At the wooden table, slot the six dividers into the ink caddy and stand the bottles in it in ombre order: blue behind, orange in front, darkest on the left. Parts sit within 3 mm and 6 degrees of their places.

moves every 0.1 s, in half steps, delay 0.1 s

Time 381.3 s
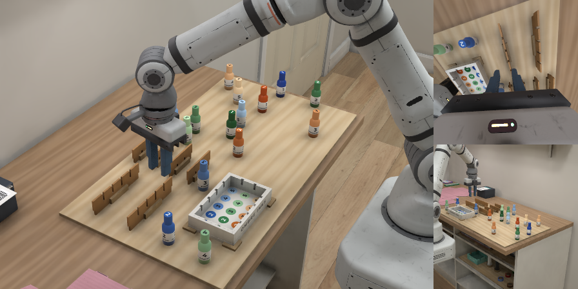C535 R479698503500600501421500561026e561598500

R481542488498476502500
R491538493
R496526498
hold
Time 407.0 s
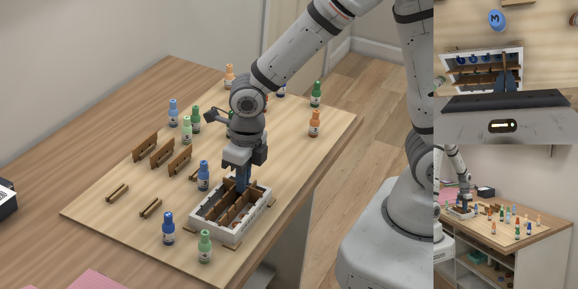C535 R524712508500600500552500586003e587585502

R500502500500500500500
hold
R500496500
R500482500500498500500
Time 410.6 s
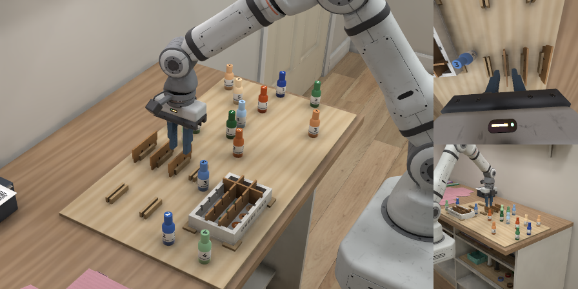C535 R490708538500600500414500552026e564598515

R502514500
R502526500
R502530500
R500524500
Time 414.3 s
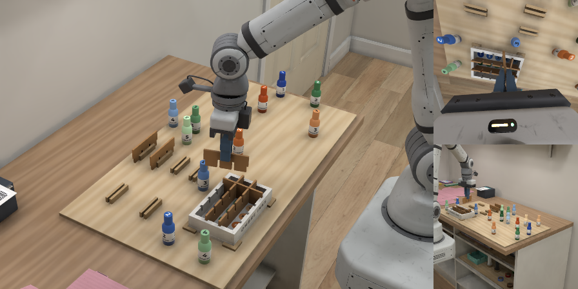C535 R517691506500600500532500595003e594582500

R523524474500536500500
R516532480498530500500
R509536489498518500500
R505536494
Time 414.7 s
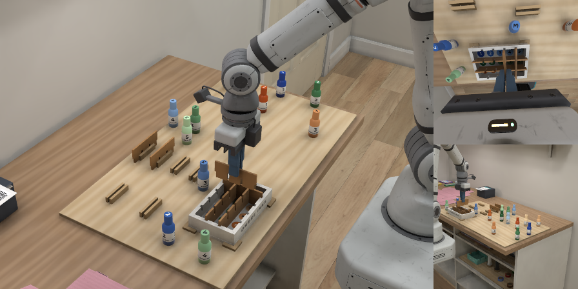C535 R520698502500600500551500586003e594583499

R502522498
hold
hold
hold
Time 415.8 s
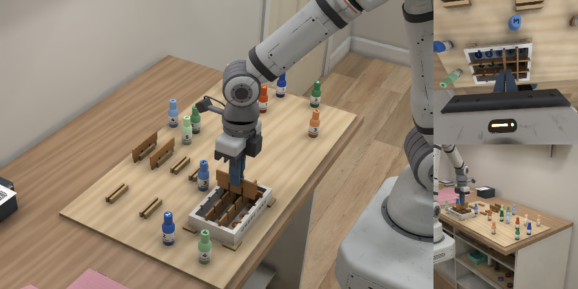C535 R521702502500600500552500586003e591583499

R500522498502500504500
R502520500504500504500
R502516500504500504500
R500510500502500504500
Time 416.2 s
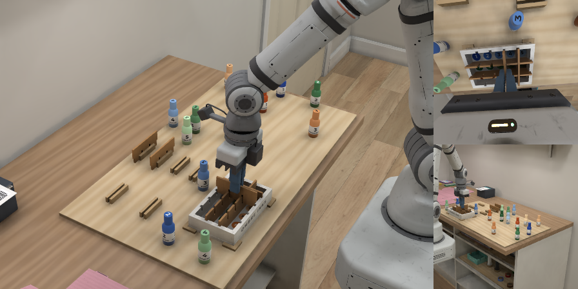C535 R521707501497600502552500586003e589584499

R498506500502500504500
R498504500
R500506500
R500506502
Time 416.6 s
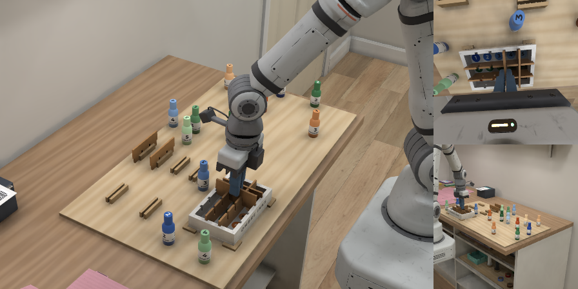C535 R520708501495600503552500586003e589584498

R502504500
R504502498498500498500
R502504498497500494500
R500506500495500491500
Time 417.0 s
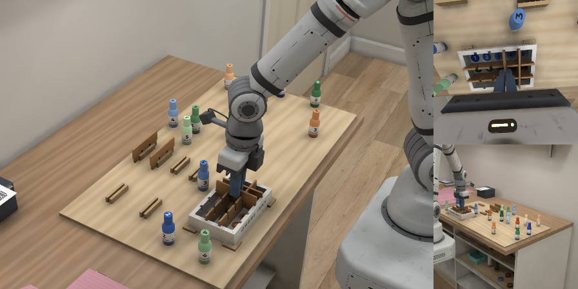C535 R521709501497600502552500586003e588584499

hold
hold
hold
R500506500
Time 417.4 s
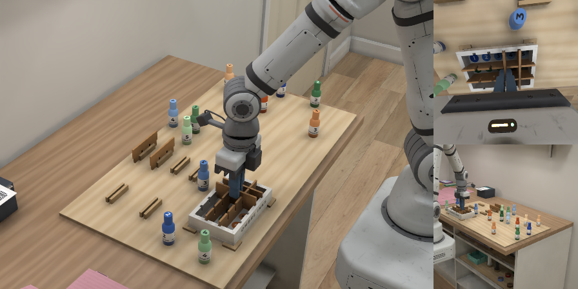C535 R521710501499600500552500586003e586585499

R500514500498500498500
R500514500
R500510500500500498515
R500504500500500500506
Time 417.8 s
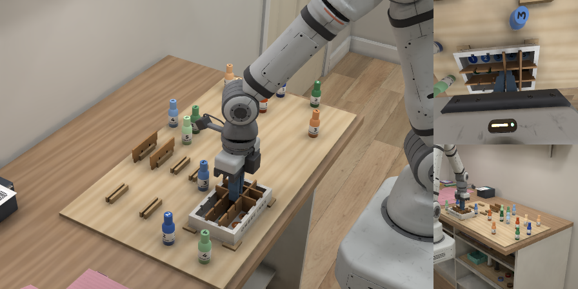C535 R520712501500600500552500586003e584586499

hold
hold
hold
hold
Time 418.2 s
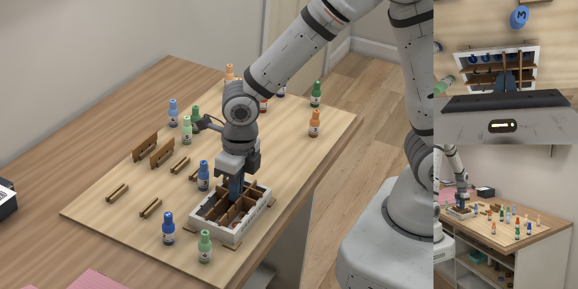C535 R520712501500600500552500586006e584586499

hold
hold
R500496500
R500480500500498500500
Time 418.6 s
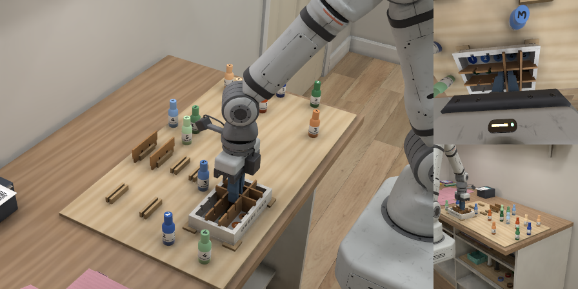C535 R520712501500600500552500586008e584586499

R500462500500494500500
R498452504500482500500
R493452507500470500518
R487458513500464500500
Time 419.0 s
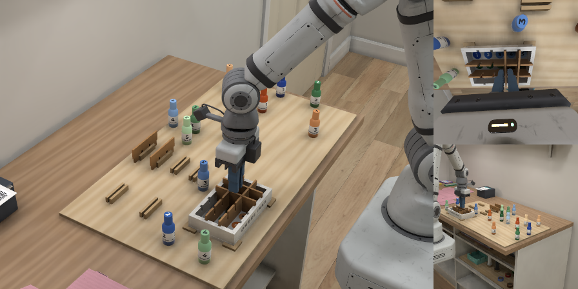C535 R520703502500600500540500592008e590584499

R482466520500462500500
R473478529500462500500
R466488537500462500500
R459494542500462500500
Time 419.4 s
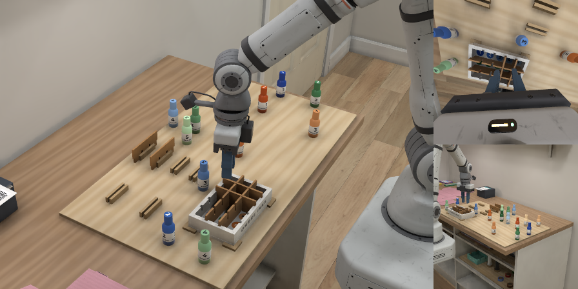C535 R514698508500600500513500599026e589584501

R457498544500462500500
R457500546502462500500
R457500548502462500500
R457500546500462500500
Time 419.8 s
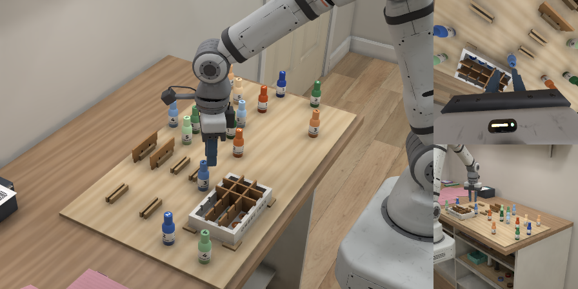C535 R505697518501600500484500599026e581587505

R457500546500462502500
R457500546500462502500
R459500546500462500500
R457502546500462500500
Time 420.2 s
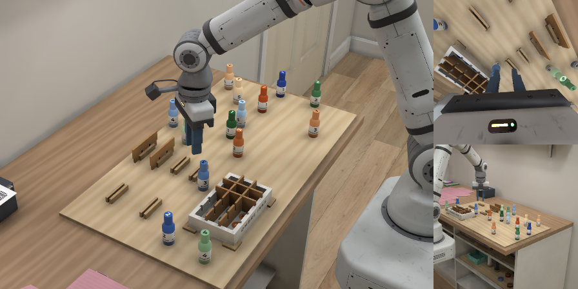C535 R494697529501600500453501588026e573591509

R457500546502462502500
R457500546502462502500
R459502544500462500500
R461508540500462500500
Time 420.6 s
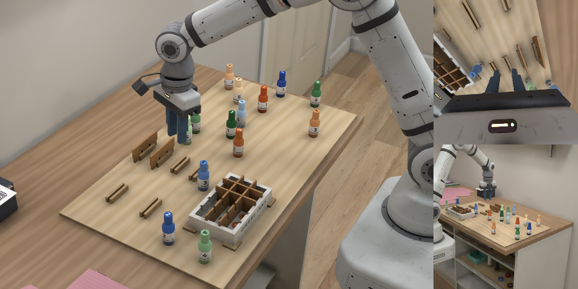C535 R486698538500600500432500574026e565597514

R466514535500464502500
R475524527500466502500
R482534520500470500500
R489536513502482500500
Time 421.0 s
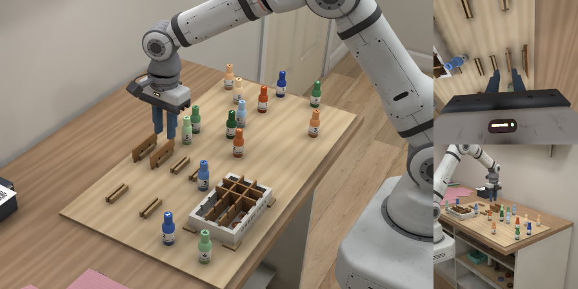C535 R480703544500600499416501554026e559602518

R495534506
R500522502
hold
hold
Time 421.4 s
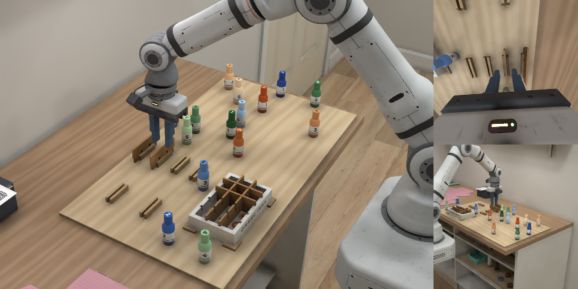C535 R480708545500600500414500552026e557604519

hold
hold
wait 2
R500514500
R498528500498500500500
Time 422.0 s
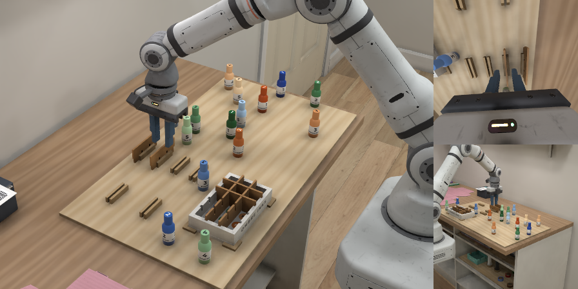C535 R480708545500600500415500552026e557605519

R498532500
R500526500
R502514498
hold
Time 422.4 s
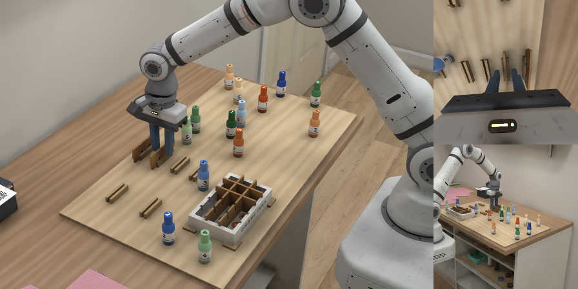C535 R480714545500600499415500552026e554607520

hold
R500498500500502500474
hold
hold
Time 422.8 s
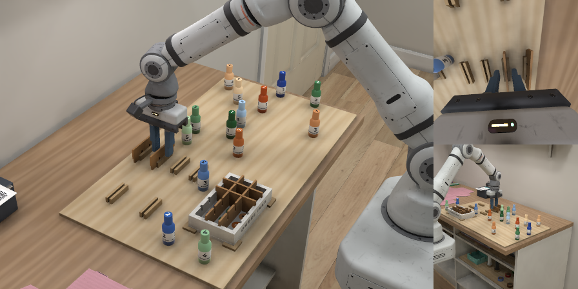C535 R480714545500600499415500553026e554607520

hold
hold
hold
hold
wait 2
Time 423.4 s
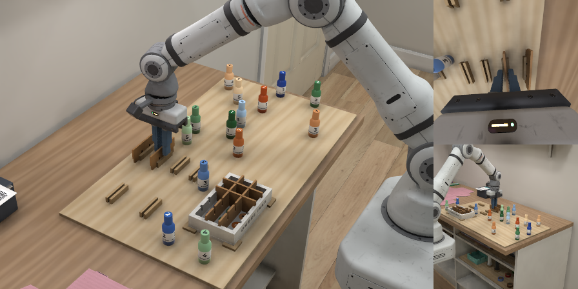C535 R480714545500600499415500553004e554607520

hold
R502500500
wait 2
R502478500
R502456498500502500500
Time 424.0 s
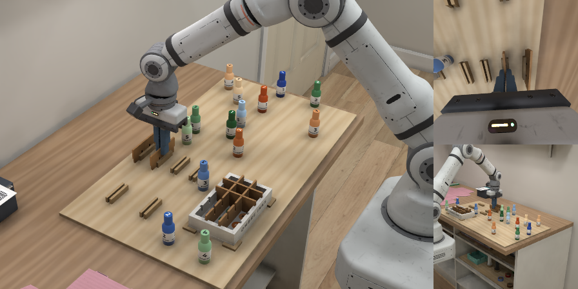C535 R480714545500600499415500552003e555606520

R502440496500516500500
R505440492500530498500
R509446487500536498500
R514452481500538500500
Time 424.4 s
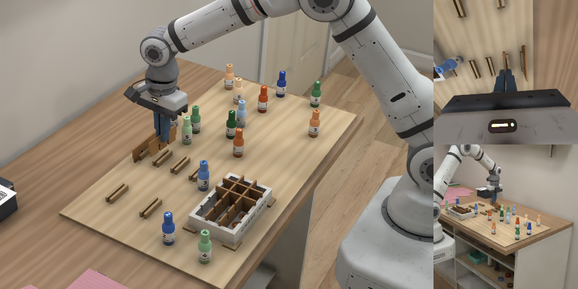C535 R480702544500600500424500565003e560601517

R517458476500538500500
R521466470500538498500
R526474463500538498500
R531480457500538500500
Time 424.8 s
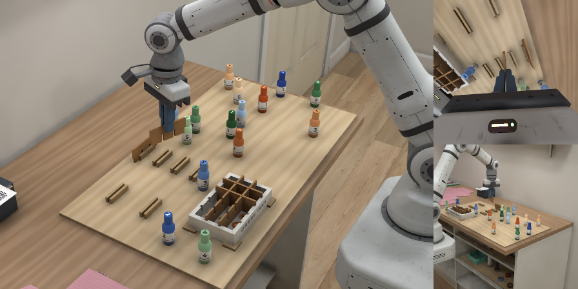C535 R484693538500600500445500584003e566596513

R535486452500538500500
R540492448500538500500
R542496444500538500500
R542498444498538500500
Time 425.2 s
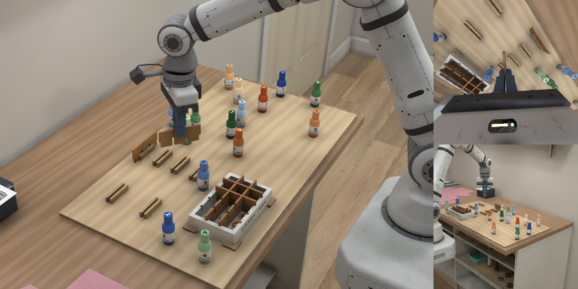C535 R492691527500600500471499596003e575590508

R542500442498538500500
R542500442500540500500
R542498442500538500500
R542498442500538500500
